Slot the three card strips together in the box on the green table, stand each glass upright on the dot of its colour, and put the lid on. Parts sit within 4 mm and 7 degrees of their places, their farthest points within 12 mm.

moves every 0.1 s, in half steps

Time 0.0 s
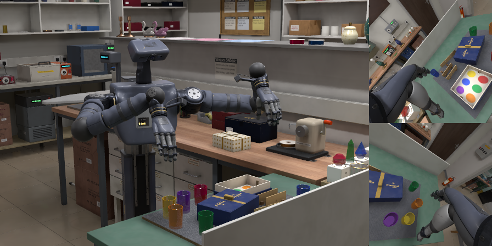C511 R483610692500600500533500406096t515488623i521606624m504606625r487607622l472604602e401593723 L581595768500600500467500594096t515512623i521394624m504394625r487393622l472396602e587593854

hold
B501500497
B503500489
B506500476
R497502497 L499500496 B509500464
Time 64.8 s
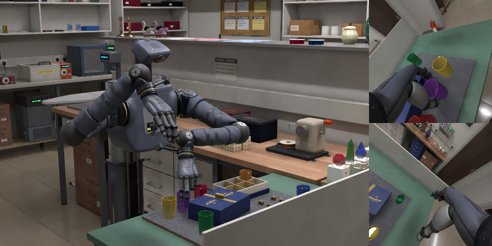C511 R481585658500600500568500426096t515488623i521606624m504606625r487607622l472604602e402587678 L496654706500600500491500600047t515487625i523425625m506425626r490460566l479461560e556612783

Lt500498500i500501500m500501500
Lt500493499i500501499m500502498r500500499l500499499
Lt501488498i500503499m500504498r500500497l501500497
Lt501487498i500505499m500505498
L500496500i499507500m500507499r500500497l501500497
L501482502r500500497l501500497
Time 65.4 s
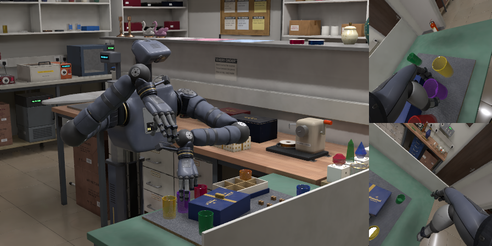C511 R481585658500600500568500426096t515488623i521606624m504606625r487607622l472604602e402587678 L496654706500600500491500600045t515485624i524425625m506425625r490460563l479461557e556612783

L501464502
L508438506r500500497l500500498
L519420512500502500500t500488499i500506499r500500497l500500498e521454505
L539416526500504500500e537452525
L557426539500504500500r500499498l500499498e548460546
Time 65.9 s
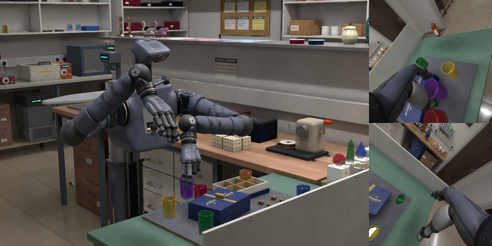C511 R481585657500600500568500426096t515488623i521606624m504606625r487607622l472604602e402587678 L501638709501600500493500600045t515486624i524426626m507426626r491460559l479461553e561603784

L573450550501504502500e553474566
L583472555501506502500e555484582
L589488557500506500500r499499499l500499499
L589494559500506500500
L587500560502506499500
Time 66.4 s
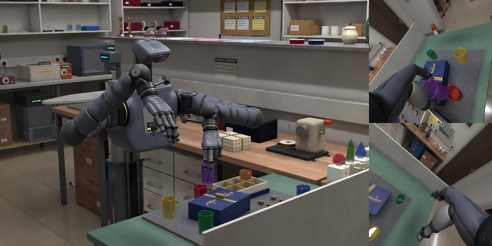C511 R481585658500600500568500426096t515488623i521606624m504606625r487607622l472604602e402587678 L522630723500600500498500600044t515486624i524426626m507426626r490459557l479459552e575600807

L585500559502506499500r500499499l500499499
L584500557500506500500
L586500556500506500500
L584502557
L582502558500504500500e503484592
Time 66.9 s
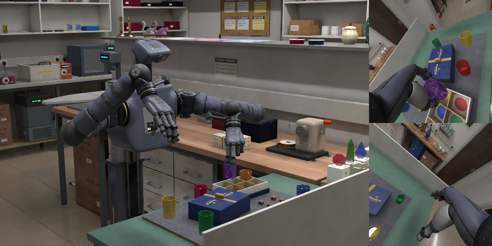C511 R481585658500600500568500426096t515488623i521606624m504606625r487607622l472604602e402587678 L545631738500600500503500600044t515486624i524426626m507426626r490458556l478458551e580600834

L582502556500506500500
L583502555502506499500
L581502554502506499500
L576506551
L562516542500504500500
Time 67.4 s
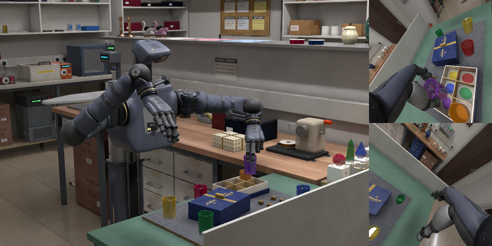C511 R481585658500600500568500426096t515488623i521606624m504606625r487607622l472604602e402587678 L567632753500600500507500600044t515486624i524426626m507426626r490458556l478458551e578597854

L542530529
L522536513
L506534504
L500520500t502488499i499506499r500499499
L498508501
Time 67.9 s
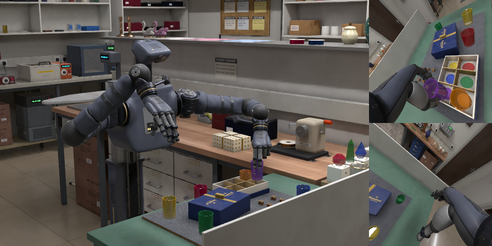C511 R481585658500600500568500426096t515488623i521606624m504606625r487607622l472604602e402587678 L573639757500600501509499600044t515486624i524426626m507426626r490458556l478458551e577598859

hold
hold
L499512496
L498526494
L499540496
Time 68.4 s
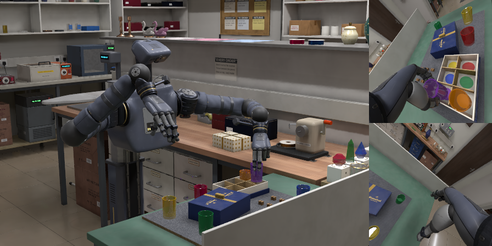C511 R481585658500600500568500426096t515488623i521606624m504606625r487607622l472604602e402587678 L572642756500600501509499600044t516486625i524426626m507426626r490457555l478458551e577599859

L500544500
L500542500
L500536500t500487498
L500526500
L498516501
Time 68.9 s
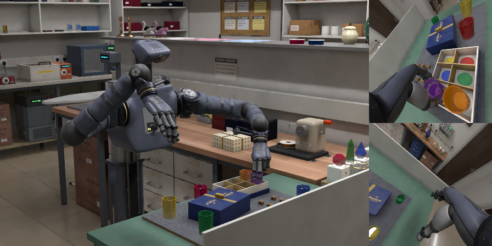C511 R481585658500600500568500426096t515488623i521606624m504606625r487607622l472604602e402587678 L573652756500600501509499600044t516486624i524426626m507426626r490457555l478458551e576603859

L498506501
L500502500
L500500500
hold
Lt500491499i499504499m500504499
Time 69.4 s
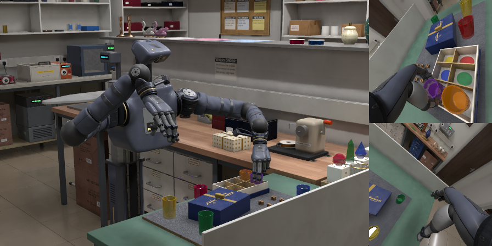C511 R481585658500600500568500426096t515488623i521606624m504606625r487607622l472604602e402587678 L572653756500600500509500600044t516486624i524426626m507426626r490457555l478458551e576603859

L500502500t500497500i500501500m500502500
Lt500501500i500499500m500499500
Lt500502500i500498500m500498500
L500500500t500503500i500496500m500496500
L500484500t500504500i500495500m500495500
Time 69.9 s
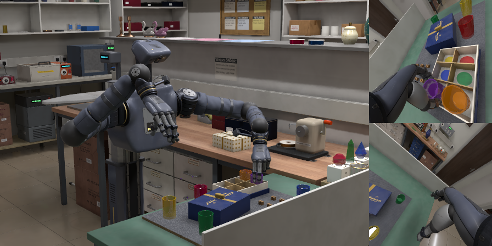C511 R481585658500600500568500426096t515488623i521606624m504606625r487607622l472604602e402587678 L572653756500600501509499600051t516489624i524423626m507423626r490457555l478458551e576603859

L499464496t500510500i500487500m500487500r500502504l500501504e504482499
L489456481t500511500i500485500m500485500r500501503l500501503
L477462459t500508500r500502507l501502506
L462474435500498500500r500501504l500501503
L455484416500494500500
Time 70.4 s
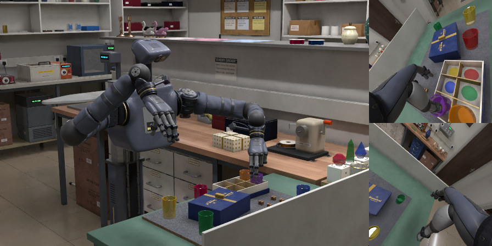C511 R481584658500600500568500426096t515488623i521606624m504606625r487607622l472604602e402587678 L568645748500600500508500600077t515500624i524407626m507408626r490459562l478460556e578602851

L448494408r500500502l500500502
L448496408498496501500t500499500r500500502
L449496410498496501500
L449496410500494500500r500500502l501500502e491502397
L448496408r500500502
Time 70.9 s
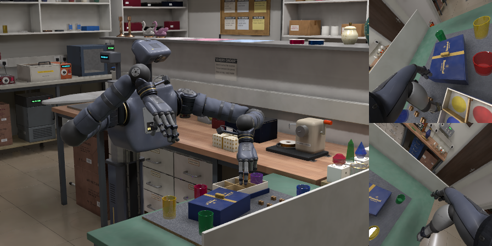C511 R481585658500600500568500426096t515488623i521606624m504606625r487607622l472604602e402587678 L554643724499600501503499600077t516499624i524407626m507407626r490460564l478460558e578605824

L448498408499496498500
L448500408498494501500
L449498410498494501500
L449498410
L449500410499496498500
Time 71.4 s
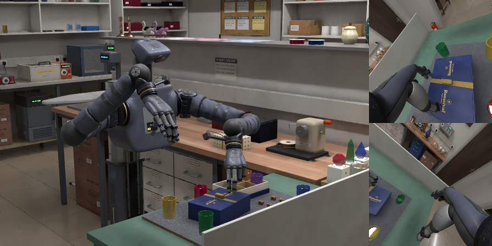C511 R481585658500600500568500426096t515488623i521606624m504606625r487607622l472604602e402587678 L539643697499600501499499600077t516499624i524407626m507407626r490460566l479460559e569606798

L449502412e448488414
L449500412498496501500
L452498413498494501500
L452500413
L453502415497496499500e424476425
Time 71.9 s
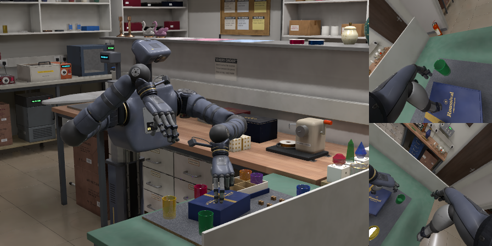C511 R481585658500600500568500426096t515488623i521606624m504606625r487607622l472604602e402587678 L527643676499600501495499600077t516499624i524407626m507407626r490460566l479460559e552603775

L451504418497496499500e422456430
L456504420497496499500e413456436
L464504428498496501500e403476441
L474508450498496501500e422490460
L485510471e448502478
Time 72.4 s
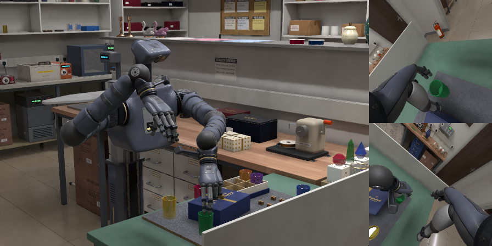C511 R481585657500600500567500426096t515488623i521606624m504606625r487607622l472604602e402587678 L515645656499600501492499600077t516499624i524407626m507407626r490460566l479460559e529595760

L498508488e478502493
Le495502498
hold
hold
L500510500t499496500i500503500m500504500
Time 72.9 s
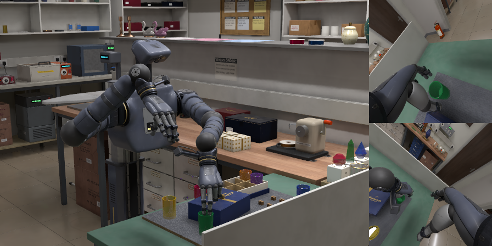C511 R481585658500600500568500426096t515488623i521606624m504606625r487607622l472604602e402587678 L515646655499600500492500600077t516499624i524407626m507407626r490460566l479460559e526595758

L502520499499500498500t499495500i500504500
L502528499m500504500
L500530500t500496500i500504500m500505500
L500528500t500496500i500504500m500505500
L500522500t500496500i500504500m500505500
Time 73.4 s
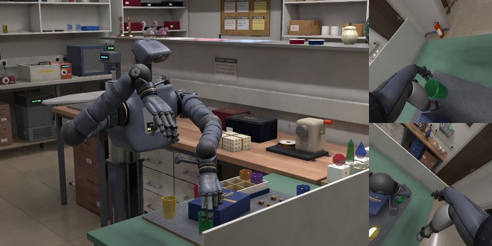C511 R481585658500600500568500426096t515488623i521606624m504606625r487607622l472604602e402587678 L516653655500600500492500600063t515492624i524414626m507415626r490460566l479460559e524599758

L500512500t500496500i500504500m500505500
L500504500t500496500i500504500m500506500
Lt500496500i500504500m500506500
Lt500496500i500505500m500506500
Lt500496500i500505500m500506500
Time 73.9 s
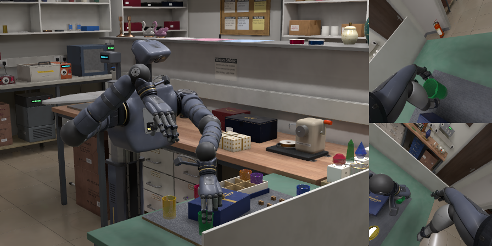C511 R481585658500600500568500426096t515488623i521606624m504606625r487607622l472604602e402587678 L515654655500600500492500600050t515487624i524420626m507423626r490460566l479460559e524600758

Lt500496500i500505500m500506499
Lt500501500i500505500m500501499
Li500506500
Li500506500
Lt500497500i500501500m500502500
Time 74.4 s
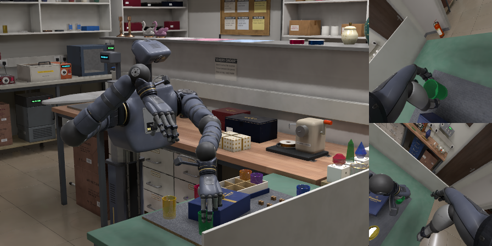C511 R481585658500600500568500426096t515488623i521606624m504606625r487607622l472604602e402587678 L515654655500600500492500600048t515488625i524426626m506425625r490460566l479460559e524600758

Lt501491499i499502499m500503499r500500499l500500499
L501496502t501486499i499503499m500505499r500500497l500500497
L501482502i499505499m500505499
L501462502t501487499i500507499m500507499r500500497
L503442508r500500497l501499498
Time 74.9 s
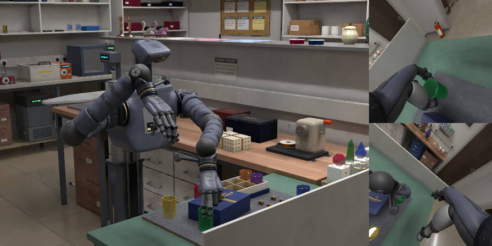C511 R481585657500600500568500426096t515488623i521606624m504606625r487607622l472604602e402587678 L516649655500600500492500600045t515485625i524425625m507425625r490460562l479460557e525598759

L505430520l501499498
L514430546500502500500t500488498r500500497l501499498e579468531
L524440574r500500497l500500498e606466551
L533456592501504502500e610474565
L534470600503506501500r500499497l500500498e600482572
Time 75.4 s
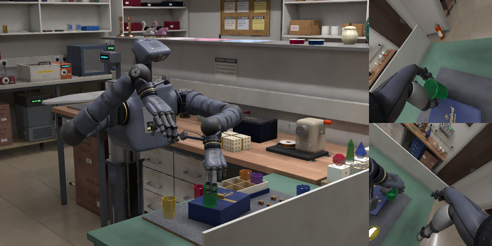C511 R481585658500600500568500426096t515488623i521606624m504606625r487607622l472604602e402586678 L521634671500600499494501600045t515485624i524426625m507426625r491460559l479460553e547590769

L532480601503506501500
L532486601503506501500
L533490603i499506499r499499499l500499499
L533494603500504500500
L533496603500506500500e558496592
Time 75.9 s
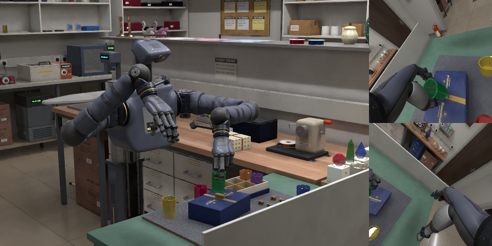C511 R481585658500600500568500426096t515488623i521606624m504606625r487607622l472604602e402587678 L530631698501600499498501600045t515486624i524426625m507426625r490458556l478458552e568590791

L535500602503506501500
L535500602503506501500
L532502601503506501500
L532504601503506501500
L533504599
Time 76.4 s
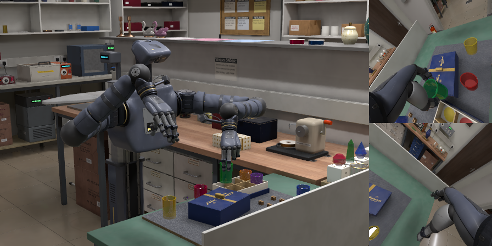C511 R481585658500600500568500426096t515488623i521606624m504606625r487607622l472604602e402587678 L538631722500600499503501600045t515486624i524426625m507426625r490458556l478458552e579590816

L533506597500504500500e515498607
L533508597500506500500
L530510595502506499500
L529516592503504501500
L528520584501504502500
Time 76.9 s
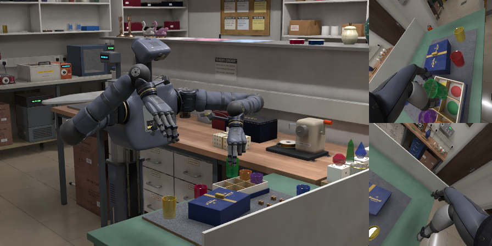C511 R481585658500600500568500426096t515488623i521606624m504606625r487607622l472604602e401586678 L547634750500600499507501600045t515486624i524426625m507426625r490458556l478458552e580590845

L524526574
L516528550502502499500
L506526523502502499500
L502516506
hold
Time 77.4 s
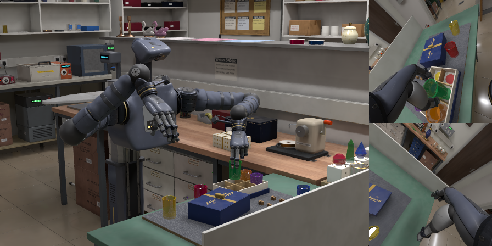C511 R481585658500600500568500426096t515488623i521606624m504606625r487607622l472604602e401586678 L550640759500600500509500600045t515486624i524426625m507426625r490458556l478458552e578591859

hold
hold
L499512498501500497500
L498526494502500495500
L498540494
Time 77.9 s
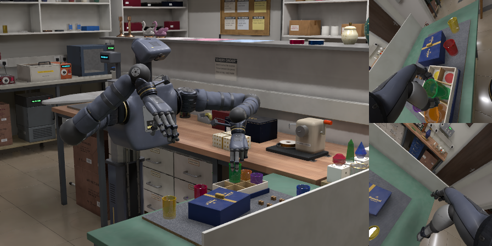C511 R481585658500600500568500426096t515488623i521606624m504606625r487607622l472604602e401586678 L550643758502600501509499600045t515486624i524426625m507426625r490458556l478458552e578592858

L499544498
L500542500
L498534501
L498526501
L500518500
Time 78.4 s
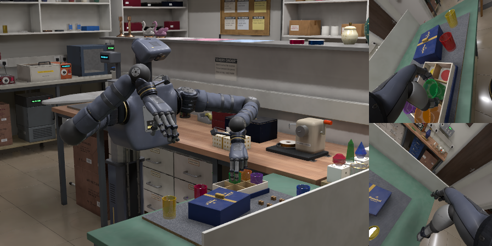C511 R481585658500600500568500426096t515488623i521606624m504606625r487607622l472604602e401586678 L550653758502600501509499600045t515486624i524426625m507426625r490458556l478458552e578596857

L500508500
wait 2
L500502500t500494500i499503500m500504499
Lt500501500i500501500m500501500
L500502500t500501500i500498500m500498500
L501500502t500502500i500497500m500497500
L501484502t500503500i500496500m500495500
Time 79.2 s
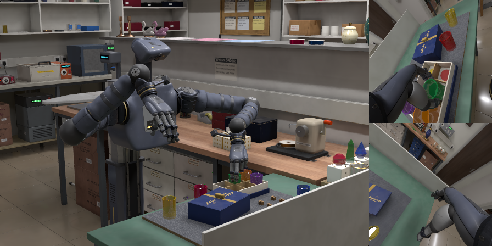C511 R481585658500600500568500426096t515488623i521606624m504606625r487607622l472604602e401586678 L550654758502600501509499600048t515488624i524424626m507424626r490458556l478458552e577597857

L497464499t500507500i500490500m500490500r500501502l500501501
L484454485t500513500i500484500m500484500l500502504
L468456469t500509500r500501506l500501503
L446470451r500501504l501502503e514502427
L432484435l501501504e514506402
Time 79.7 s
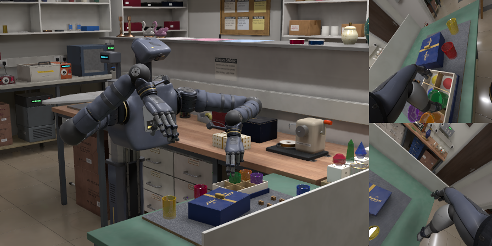C511 R481584658500600500568500426096t515488623i521606624m504606625r487607622l472604602e401586678 L543644752502600501509499600076t515499624i524408626m507408626r490460561l478460555e579596848

L423494428499500503500r500500502l501501504
L423498428r500500502l500499503
L422500430r500500502l500500502
L424502431r500500502
L430504436498500501500r500500502e475514401
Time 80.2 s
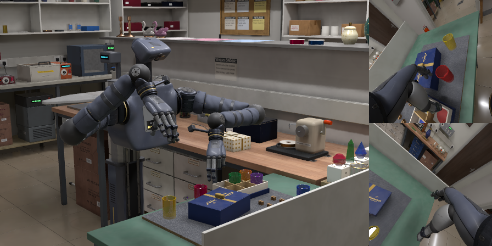C511 R481585658500600500568500426096t515488623i521606624m504606625r487607622l472604602e401586678 L523643733501600501508499600077t515499624i524407626m507407626r490460564l478461559e578600818

L439508443r500500502e475510418
L457512462e480510445
L475514479
L491510493499500503500
hold
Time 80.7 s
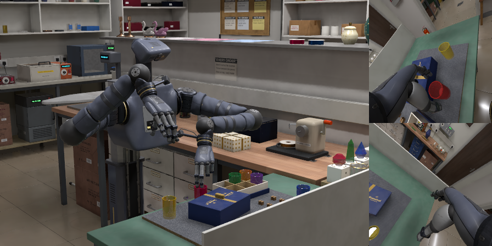C511 R481585657500600500568500426096t515488623i521606624m504606625r487607622l472604602e402586678 L513646724501600500508500600077t515499624i524407626m507407626r490460566l478461560e573603805

hold
hold
L500510500t500496500i500503500m500504500
L501520502500502500500t500495500i500504500m500505500
L503528501
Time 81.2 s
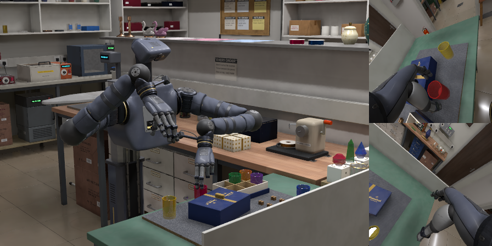C511 R481585658500600500568500426096t515488623i521606624m504606625r487607622l472604602e402586678 L513648724500600500509500600072t515497624i524410626m507410626r490460566l478461560e573604806

L502528499t500495500i500504500m500505500
L500524500t500495500i500504500m500505500
L500520500i500504500m500505500
L500512500t500496500i500504500m500505500
Lt500496500i500504500m500505500
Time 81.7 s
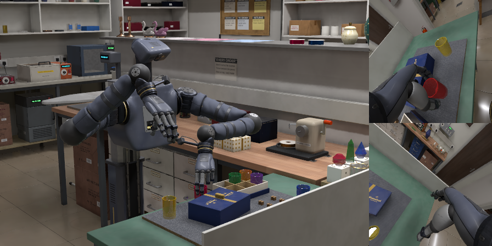C511 R481585658500600500568500426096t515488623i521606624m504606625r487607622l472604602e402586678 L513654724500600500509500600060t515491624i524415626m507416626r490460566l478461560e572607807

Lt500496500i500504500m500505500
Lt500496500i500505500m500505500
Lt500496500i500505500m500506500
Lt500496500i500505500m500506500
Lt500501500i500505500m500501500
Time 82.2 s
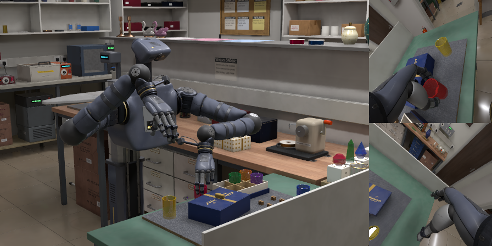C511 R481585658500600500568500426096t515488623i521606624m504606625r487607622l472604602e402586678 L513654724500600500509500600048t515486624i524422626m507423626r490460566l478461560e572607806

Li500506500
Li500503500
Lt500494500m500504499
Lt501488499i499502499m500506498r500500498l501499498
L501498502t501485498i499504499m499507498r500500497
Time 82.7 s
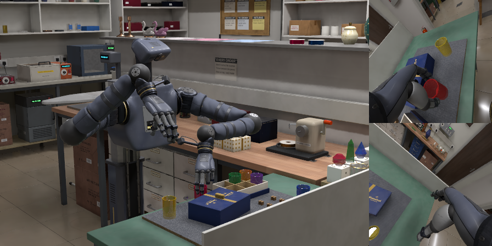C511 R481585658500600500568500426096t515488623i521606624m504606625r487607622l472604602e402586678 L513654724500600500509500600046t515486625i524425626m507425625r490460566l479461559e572607806

L501484502i499505499l501499497
L503464501i499506499m500507498r500500497
L510440509r500500497l500500498
L520426520l500500498
L538434540m500507499r500500497l500500498e525452546
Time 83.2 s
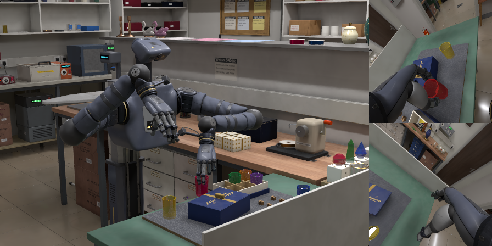C511 R481585657500600500568500426096t515488623i521606624m504606625r487607622l472604602e402586678 L515643726500600500509500600045t515485624i523425625m507425625r490460561l479460555e575601808

L557452558
L569474569i500506499r500499497l500499498
L572492570
L566504566
L559508558r500499498l500499498
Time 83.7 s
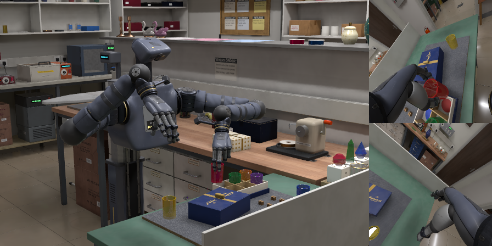C511 R481585658500600500568500426096t515488623i521606624m504606625r487607622l472604602e401586678 L532637743500600499509501600045t515485624i524425625m507425626r490459558l478459553e580596833

L539512539
L520514520
L507512508r499499499
hold
hold
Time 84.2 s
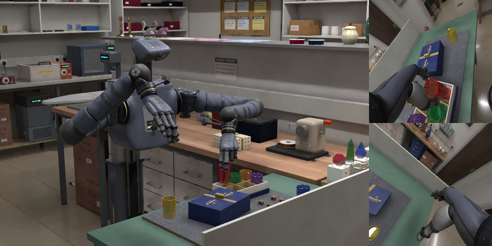C511 R481585657500600500568500426096t515488623i521606624m504606625r487607622l472604602e401586678 L538640748500600500509500600045t515485624i524425625m507425626r490458556l478458551e580596843

L500498500
hold
hold
L499510496503500497500
L498522494504500494500
L497536497
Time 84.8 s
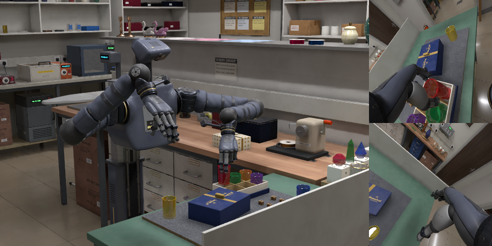C511 R481585658500600500568500426096t515488623i521606624m504606625r487607622l472604602e401586678 L538642748502600502509498600045t515485624i524425625m507425626r490458556l478458551e580597841

L500544500501500497500e497516499
L501544502e498512501
L500534500
L500526500
L500518500
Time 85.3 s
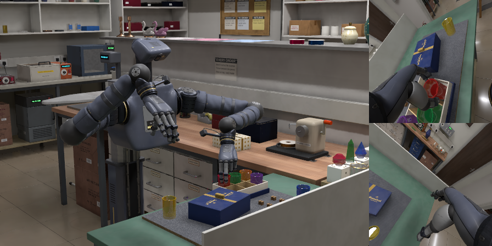C511 R481585658500600500568500426096t515488623i521606624m504606625r487607622l472604602e402586678 L538652748503600502509498600045t515485624i524425625m507425626r490458556l478458551e579600841

hold
hold
hold
L500502500t500494500i500503500m500504499
Lt501500500i500501500m500501500
Lt500501500i500498500m500498500
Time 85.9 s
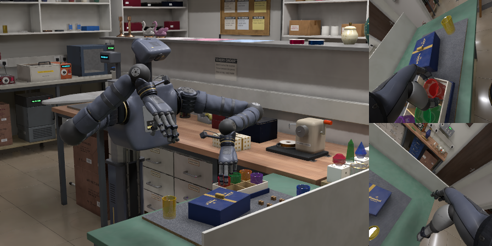C511 R481585658500600500568500426096t515488623i521606624m504606625r487607622l472604602e402586678 L538653748503600502509498600046t515486625i524425625m507425626r490458556l478458551e579601841

L498498501t500502500i500497500m500497500
L498484501t500503500i500495500m500495500
L502466499500498500500t500507500i500491500m500490500r500501502l500501501
L520458495500496500500t500513500i500485500m500485500r501503503l500500503
L540460486500492500500t500509500r500501506l500501503
